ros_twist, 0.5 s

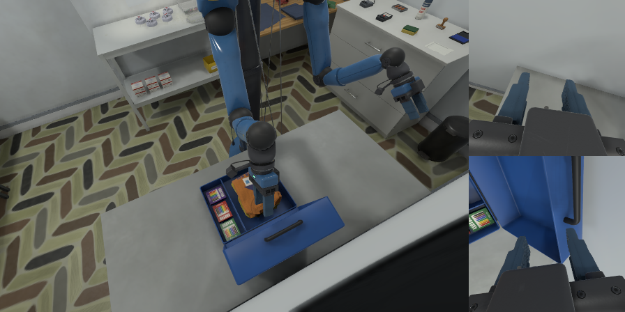R 677 -392 1198, 48 -23 -84, 86 -4 51, 51. L 651 299 1198, 82 8 -57, 10 -100 0, 46. Base. Camera 862 -534 1823, -52 20 -83, 46 88 -8

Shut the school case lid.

right_twist: {linear: {x: 0.129, y: 0.056, z: -0.011}, angular: {x: 0.01, y: 0.15, z: 0.00}}
right_gripper: {position: 0.044}
left_twist: {linear: {x: 0.000, y: 0.000, z: 0.000}, angular: {x: 0.00, y: 0.00, z: 0.00}}
left_gripper: {position: 0.046}
cmd_vel: {linear: {x: 0.000, y: 0.000}, angular: {z: 0.000}}
